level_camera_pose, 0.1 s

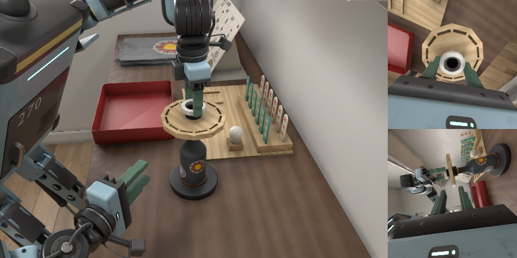R -107 466 464, 47 1 88, 0 100 -1, 30. L -4 426 656, 1 100 -1, 29 -1 -96, 57. Base. Camera 695, 0 61 79, 100 1 0
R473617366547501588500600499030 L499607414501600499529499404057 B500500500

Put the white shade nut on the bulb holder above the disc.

L499608414501600499529499404050
